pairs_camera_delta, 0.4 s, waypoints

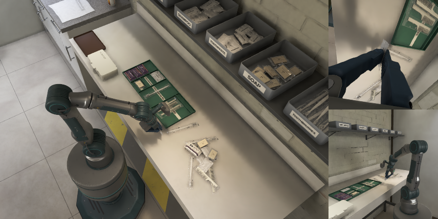R -30 105 1576, 32 38 87, 77 -63 0, 1. Base. Camera 1422, 0 -58 -81

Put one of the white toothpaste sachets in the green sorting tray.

position x=-30 y=-117 z=+88 rotation rx=-6.4 ry=-10.0 rz=+6.7 grip=+1
